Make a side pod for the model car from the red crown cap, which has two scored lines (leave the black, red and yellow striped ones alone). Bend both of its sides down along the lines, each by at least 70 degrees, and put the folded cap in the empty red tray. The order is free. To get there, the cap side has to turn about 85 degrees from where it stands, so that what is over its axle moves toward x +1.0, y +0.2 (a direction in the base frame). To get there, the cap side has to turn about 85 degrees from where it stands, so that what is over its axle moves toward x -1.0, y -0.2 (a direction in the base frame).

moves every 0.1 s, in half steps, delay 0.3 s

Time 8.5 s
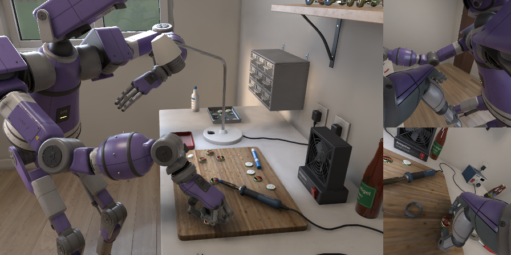C523 R512632406500600500591500459025t516519606i516575608m506543574r490540566e416593425 L442582511434574512529511595096t515512623i521394624m504394625r487393622e469537598

hold
R500504500500500500500
hold
Rt500502500i500498501
Rt500504500i500496501
hold
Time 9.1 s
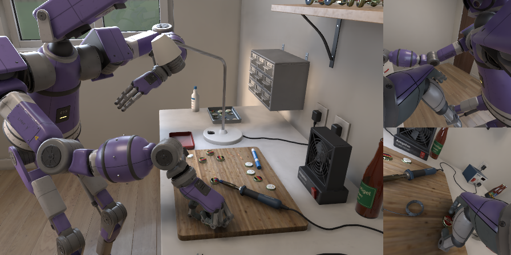C523 R512633406501600500591499459025t516519606i516575607m506543574r490540566e415593425 L441582511434574512529511595096t515512623i521394624m504394625r487393622e469537598

Rt501503500i501495500
R497506501i501495500
hold
Rt500503501i500496501
Ri500496501
Rt500504501i500496501
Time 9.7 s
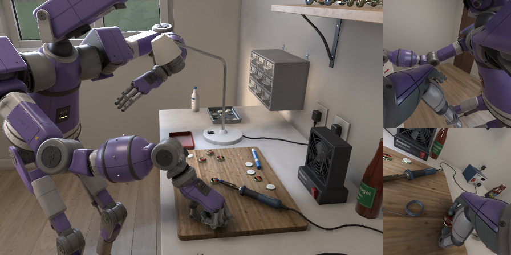C523 R512633406501600500591499459018t517523606i517568607m506543574r490540566e415593425 L441582511434574512529511595096t515512623i521394624m504394625r487393622e469537598

Rt500500499i500499500
Rt501503499i501497499m500501499r500500499
Rm500500497r500500497
Rt500504499i500496499
Rt500503499i500496499m500500497r500500497
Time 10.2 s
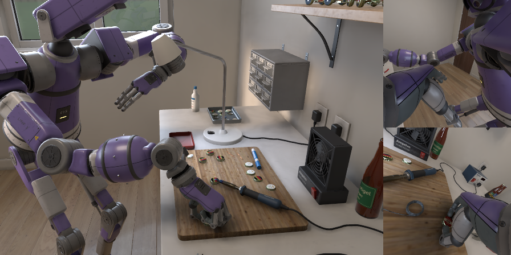C523 R512633406501600500591499459015t517524606i518565607m506543574r490540566e415593425 L442582511434574512529511595096t515512623i521394624m504394625r487393622e469537598

Rm500500497r500500497
hold
Rm500500497r500501498
R500504500
R498496499
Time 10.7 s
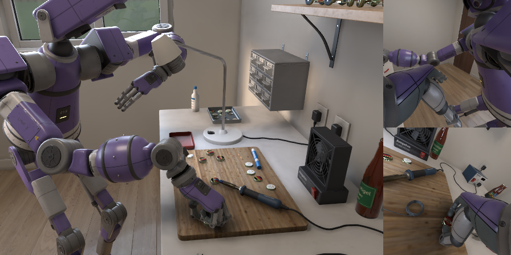C523 R512633406501600500591499459014t517526607i517566608m506543570r490540562e415593425 L441582511434574512529511595096t515512623i521394624m504394625r487393622e469537598

R498486499
R500480500
R502476501t500503499i501495499m500501500
R500476500
R500476500i501495498r500500499
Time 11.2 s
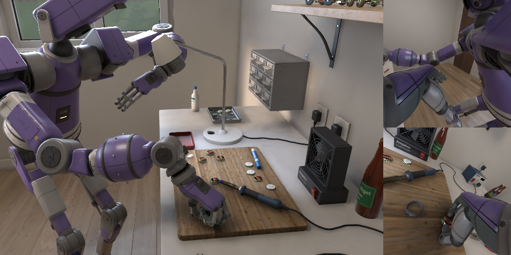C523 R511631406500600500591500459012t517527606i518565608m506543567r490541560e415593425 L442582511434574512529511595096t515512623i521394624m504394625r487393622e469537598

R500476500
R500478500
R500486500
hold
hold
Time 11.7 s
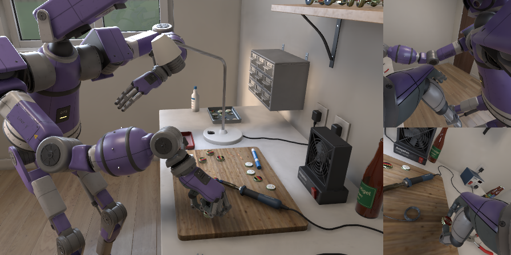C523 R511624406500600500591500459013t518527607i518565608m506544567r490541559e416591424 L442582511434574512529511595096t515512623i521394624m504394625r487393622e469537598

hold
R497492507488490497500
R493486514477480493500
R491484518473478492500
R490484517473478492500
R490484515473476492500
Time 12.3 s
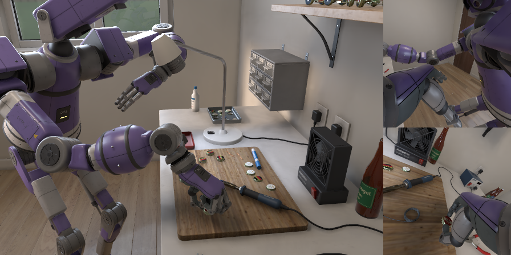C523 R511623407502600494593496464013t518527607i518565608m506544567r490541559e414593423 L442582511434574512529511595096t515512623i521394624m504394625r487393622e469537598

R490488515473476492500
R490488517473476492500
R490490517473478492500
R490490515473478492500
R490492515473478492500
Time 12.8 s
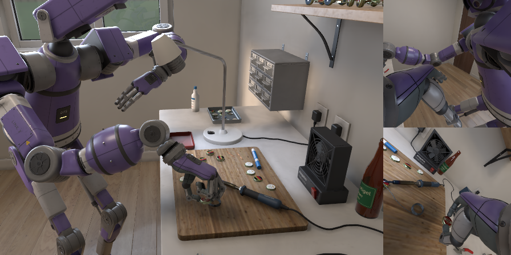C523 R509618411515594469598481490013t518527607i518565608m506544567r490541559e406598420 L442582511434574512529511595096t515512623i521394624m504394625r487393622e469537598

R490494515473476492500
R490498515473476492500
R490500515473476492500
R490500515473478492500t498503498i501494497
R489502515473478492500
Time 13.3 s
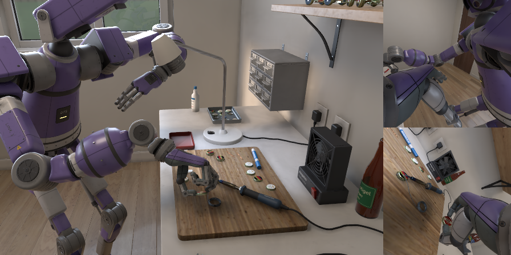C523 R507616414530583452595474514013t518527607i518565608m506544567r490541559e399602417 L442582511434574512529511595096t515512623i521394624m504394625r487393622e469537598

R489504515473476492500
R489506513474476490500
R489510513474476490500
R489512513473478492500
R491512514473478492500
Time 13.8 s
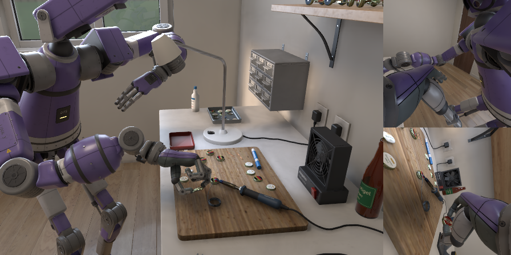C523 R505615418550564441586473543012t517527607i518565608m506544567r490541559e391603413 L442582511434574512529511595096t515512623i521394624m504394625r487393622e469537598

R492514512473478492500
R490516511473478492500
R489518513473476492500
R490520511473476492500
R493520505473476492500
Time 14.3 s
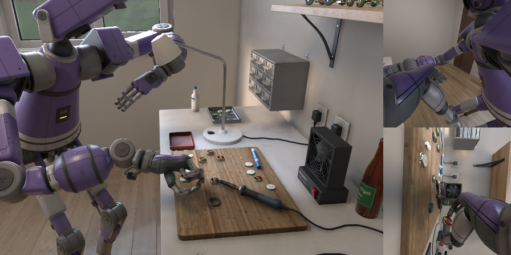C523 R503618421565546439574480564012t517527607i518565608m506544567r490541559e383604410 L442582511434574512529511595096t515512623i521394624m504394625r487393622e469537598

R495522502473476492500
R498520499473478492500
R499522497475480492500
R498524499485486495500
R498524499
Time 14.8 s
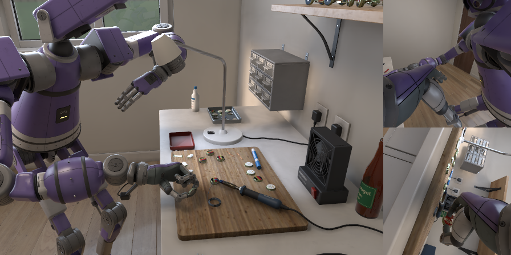C523 R502623423582523447555495583012t517527607i518565608m506544567r490541559e378604408 L442582511434574512529511595096t515512623i521394624m504394625r487393622e469537598

R500520500
R500514500
R500508500
R500504500
hold
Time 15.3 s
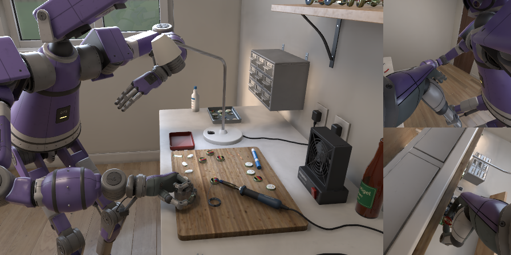C523 R501628423585518451550500587012t517527607i518565608m506544567r490541559e377606410 L442582511434574512529511595096t515512623i521394624m504394625r487393622e469537598

R500502500
hold
hold
Rt500501499i501497498
Rt501500500i500499500
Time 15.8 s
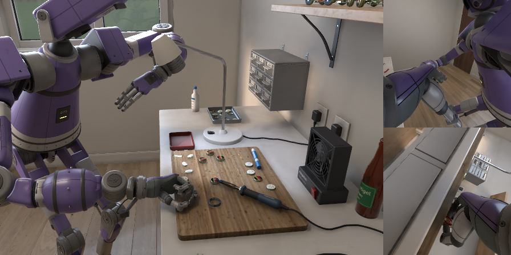C523 R501628423585518451550500587012t516527607i518565608m506544567r490541559e377606410 L442582511434574512529511595096t515512623i521394624m504394625r487393622e469537598

Rt500499500i500501500
Rt500498500i500502500
Rt500497500i500503500
Rt500494500i499507499m500500502r500499502
Rt500492500i499509499m500499504r500499504
Rt500495500m500499505r500499505
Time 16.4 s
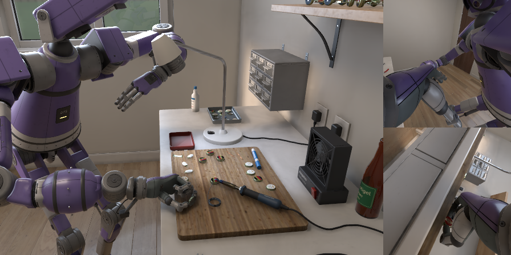C523 R501629423585518451550500587015t516525607i518567608m506544567r490541559e377606410 L442582511434574512529511595096t515512623i521394624m504394625r487393622e469537598

Rm500500504r500500504
Rm500500503r500500503
hold
hold
R497494501
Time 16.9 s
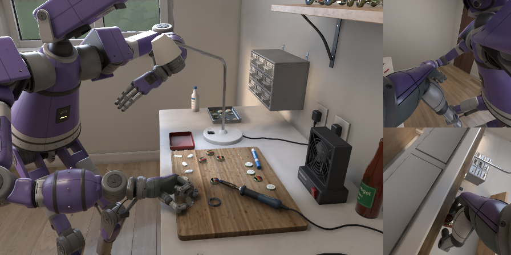C523 R501629423585518451550500587026t516519607i517576607m506544573r490540565e377606410 L442582511434574512529511595096t515512623i521394624m504394625r487393622e469537598

R496488503
R496482505
R496476505
R496462500
R495452497502500501500
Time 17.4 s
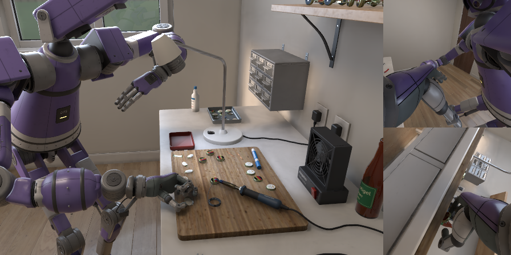C523 R501627424585518451550500587026t516519607i517576607m506543574r490540566e377605409 L442582511434574512529511595096t515512623i521394624m504394625r487393622e469537598

R487464489510502511500
R477486483518504522500
R473498478522506528500i500499500
R471500477524506529500
R474498476526506530500
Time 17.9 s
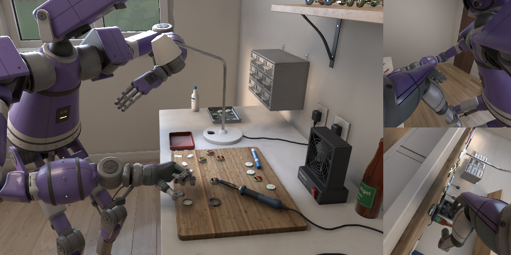C523 R498618422584525451551498586026t516519607i517576607m506543574r490540566e377594399 L442582511434574512529511595096t515512623i521394624m504394625r487393622e469537598

R474498476526504530500e504420464
R474498476526504530500e507414468
R474500476524506529500e506416474
R475500474524506529500e509414480
R475500477526506530500e516408485
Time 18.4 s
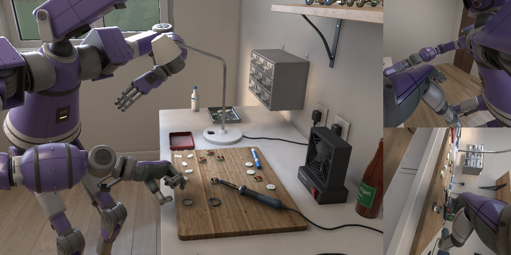C523 R490619416570556456556494582026t516519607i517575607m506543574r490540566e377574389 L442582511434574512529511595096t515512623i521394624m504394625r487393622e469537598

R476500480525506527500
R478500481521504526500e519420498
R480500477521506526500e511440501
R478500476521506526500e498478499
R477502478523506526500e490508497
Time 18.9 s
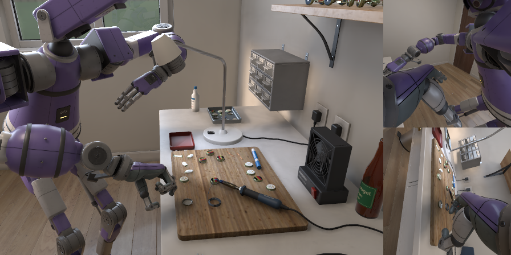C523 R483620411551580468562492578026t516519607i517575607m506543574r490540566e380552386 L442582511434574512529511595096t515512623i521394624m504394625r487393622e469537598

R476502480525506527500e492520498
R475502477526506528500e494518499
R474504476526504530500
R475504474526504530500
R476502475525506527500
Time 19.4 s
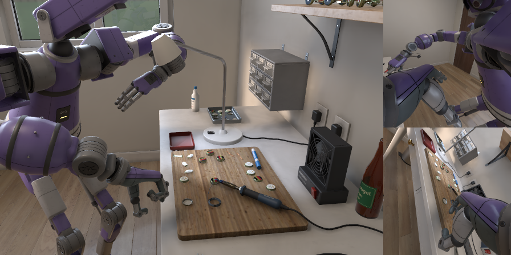C523 R475621404526596486569492572026t516519607i517575607m506543574r490540566e379552386 L442582511434574512529511595096t515512623i521394624m504394625r487393622e469537598

R478502481522506524500
R489500490511502514500
hold
hold
hold
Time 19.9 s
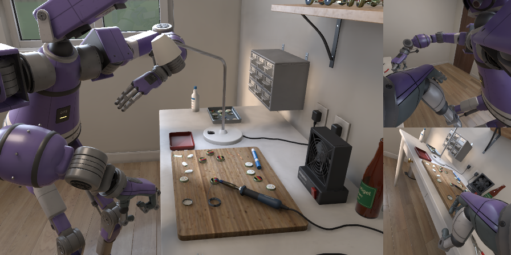C523 R469622400504600504573494568026t516519607i517575607m506543574r490540566e381555386 L442582511434574512529511595096t515512623i521394624m504394625r487393622e469537598

Rt508505502i499507503m500500504
Rt533521502i500524509m499505524r500499513
Rt549541493i504549502m498543550r498517543
Rt543557478i507553492m498596533r494566551
Rt515562467i508541482m499602502r493597523
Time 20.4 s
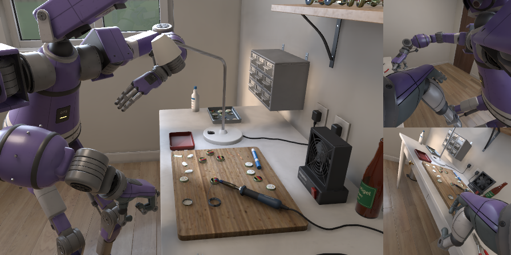C523 R469622400504600504573495568023t537529611i516591615m505544590r490539574e381555386 L442582511434574512529511595096t515512623i521394624m504394625r487393622e469537598

Rt493549470i507517489m500568478r495583492
Rt485528482i505509491
Rt491510493m500506493r500513490
Rt493502501m500502497r500506494
Rt497501501i500501499r500505495 Lt511493502i500495498m500498500
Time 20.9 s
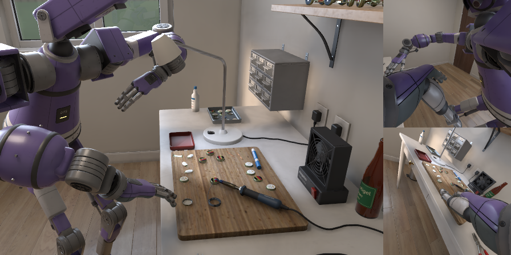C523 R469622400504600504573495568029t562601574i526640600m504651605r483637605e381555386 L442582511434574512529511595096t515512623i521394624m504394625r487393622e469537598

Lt543468499i502485493m500490498r499495498
Lt559437483i504470481m500476494r498486495
Rt499500500 Lt545415463i505471479m500462483r497472485
Lt501413453i504476478m500465480r496470480
Lt484444466i502489488m500483488
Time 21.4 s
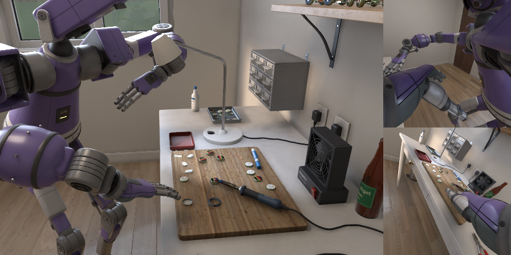C523 R469622400504600504573495568029t556604574i527644597m504653602r483645598e381555386 L442582511434574512529511595081t568470617i524373613m504376622r486383618e469537598

Lt480473485m501491491r498489490
Lt489493497r499495495
Lt493497499
L501504498498500499500t496498499m500499499
L508512493496502498500
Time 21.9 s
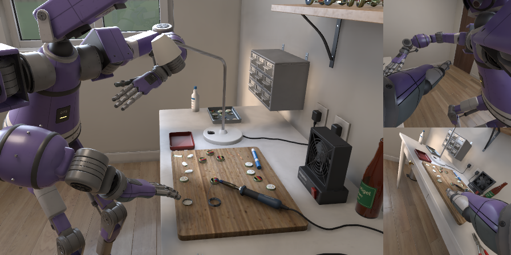C523 R469622400504600504573495568029t555604574i527644597m504653602r483645598e381555386 L442582511434574512529511595030t558398576i526359600m505347602r482355598e469537598

L516524485493508497500
L523538475487512494500
L525552466485514490500
L524560458485516489500
L521562452485516489500e539586450
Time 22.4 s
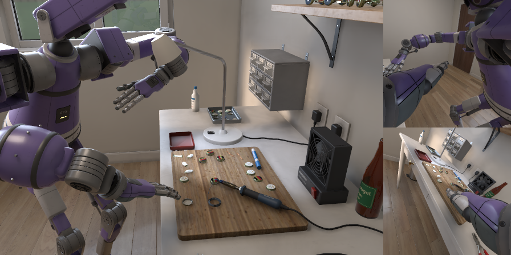C523 R469622400504600504573495568029t555604574i527644597m504653602r483645598e381555386 L445589507437577511536516592029t556397575i526359601m505346602r482355597e473545596

L516560448485516489500
L510552452490514489500
L503544461493510492500
L500526476494506495500
L498512490
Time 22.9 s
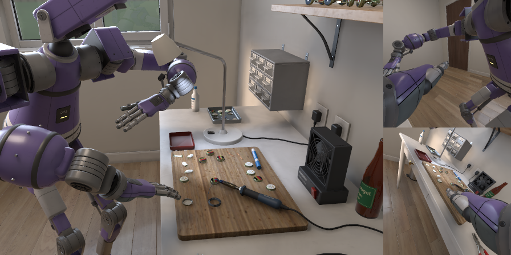C523 R469622400504600504573495568029t555604574i527644597m504653602r483645598e381555386 L450604496445583510549522584029t556397575i526359601m505347602r482355597e483567583

hold
hold
hold
L503500499
L512502493497500496500
L531508482495500491500
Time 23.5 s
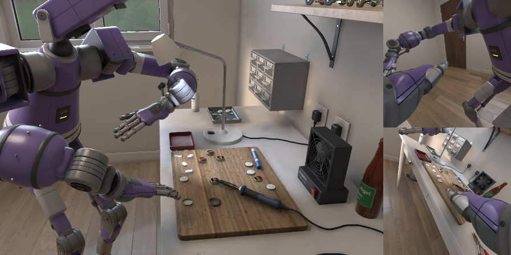C523 R469622400504600504573495568029t555604574i527644597m504653602r483645598e381555386 L450607492448585509552523582029t556397575i526359600m505347602r482355597e484571579

L557516469492498485500
L582522457489498477500
L602524449486498473500
L616524443487496472500
L624524440489496468500
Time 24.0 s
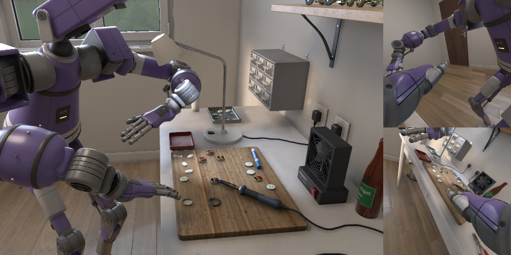C523 R469622400504600504573495568029t555604574i527644597m504653602r483645598e381555386 L465611484459591502554522581029t556397575i526359600m505347602r482355597e486574574

L628524441491496467500e515530432
L623524446492496470500e512528428
L614522452496496476500e510522427
L601522460500496478500e508516428
L583522466502498481500e505512434
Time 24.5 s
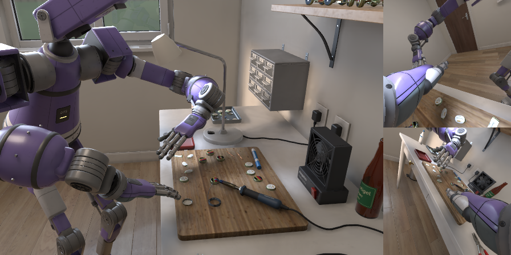C523 R469622400504600504573495568029t555604574i527644597m504653602r483645598e381555386 L498618469484598493556515581029t556397575i526359600m505347602r482355597e490582557

L563520475502500486500e503508442
L547518480504500491500e503504453
R500500500 L531514486503500493500e502502463
L517508493
L508502497501500498500
